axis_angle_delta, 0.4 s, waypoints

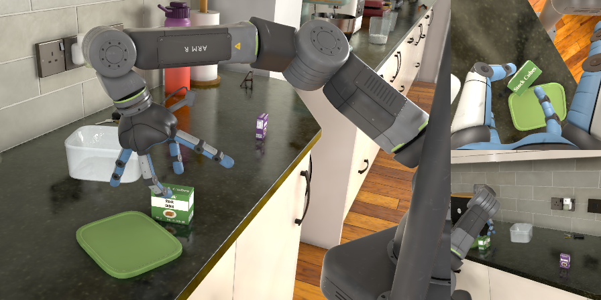R 272 427 81, -9 -38 -92, -72 67 -21, 51, tips 0 -34 146, 115 0 129, 0 34 146, -115 0 129. Camera -449 759 477, 79 -48 -39, -50 -86 4

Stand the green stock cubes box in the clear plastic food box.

position: 0.0 0.0 -3.0; rotation: 0.17 -0.23 -0.96 0.3; gripper: 3.9; thumb: 0.0 0.6 0.0; index: 0.0 0.0 0.0; middle: 0.0 -0.8 0.0; ring: 0.0 0.0 0.0
